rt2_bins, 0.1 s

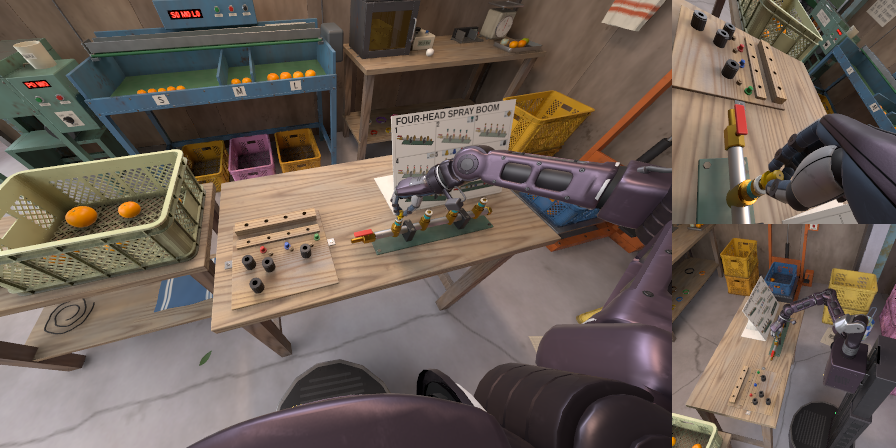R 479 -247 128, -1 0 -100, 59 81 0, 4, tips 12 30 104, 20 48 106, 5 46 106, -9 35 48, -18 35 43. Base. Head -9 52. Camera 125 -15 571, 61 -10 -79, -16 -99 0

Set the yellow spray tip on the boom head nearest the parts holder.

0 128 128 126 130 127 127 255 128 128 128 128 128 128 128 128 128 128 128 128 128 128 128 128 128 128 128 128
